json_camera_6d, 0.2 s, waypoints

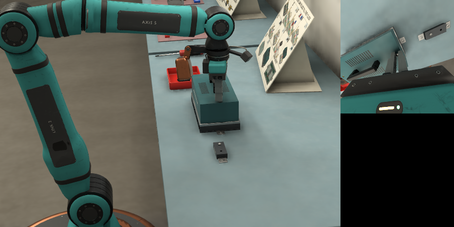R 145 -52 1636, 5 90 43, -14 43 -89, 7. Base. Camera 782, -5 -90 -43
{"arm": {"position": [0.145, -0.052, 1.636], "rotation": [0.988, 0.015, -0.152, -0.143, 0.434, -0.890], "gripper": 0.007}, "base": [0.000, 0.000, 0.000]}

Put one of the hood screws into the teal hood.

{"arm": {"position": [0.144, -0.052, 1.636], "rotation": [0.854, 0.185, -0.486, -0.518, 0.393, -0.760], "gripper": 0.000}, "base": [0.000, 0.000, 0.000]}
